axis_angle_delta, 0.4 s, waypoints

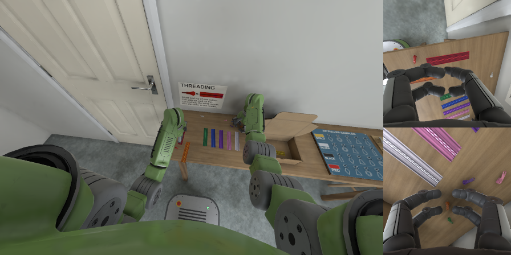R 628 -255 11, 0 0 -100, 78 63 0, 17, tips 18 -17 130, 18 17 131, -18 17 131, -18 -17 130. L 492 130 75, 26 0 -96, 95 -16 26, 0, tips 0 0 147, 18 -11 108, -18 -11 109, -18 11 109. Base. Camera 104 9 750, 54 7 -84, 13 -99 0

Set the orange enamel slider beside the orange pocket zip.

right position: 0.0 -0.1 -1.0; rotation: 0.06 -0.60 -0.80 0.7; gripper: 1.7; thumb: 0.0 0.0 0.0; index: 0.0 0.0 0.0; middle: 0.0 0.0 0.0; ring: 0.0 0.0 0.0
left position: 0.0 0.0 0.0; thumb: 0.0 -0.1 -0.1; index: 0.0 0.0 0.0; middle: 0.0 0.0 0.0; ring: 0.0 0.0 0.0
base: 0.0 0.0 0.0
